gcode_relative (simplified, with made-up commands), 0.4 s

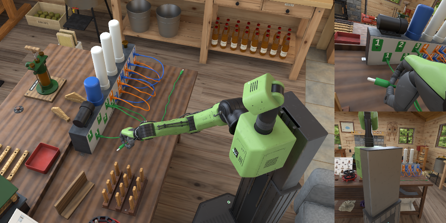R 509 -397 931, 28 6 -96, 29 -96 3, 0, tips 18 37 106, 19 53 107, 6 45 62, -10 43 56. Base. Camera 664 581 2345, -24 -60 -76, -93 36 0

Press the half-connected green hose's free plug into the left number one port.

G91 G1 X32.5 Y-23.3 Z-3.4 A9.7 B1.4 C-21.0 S0.3
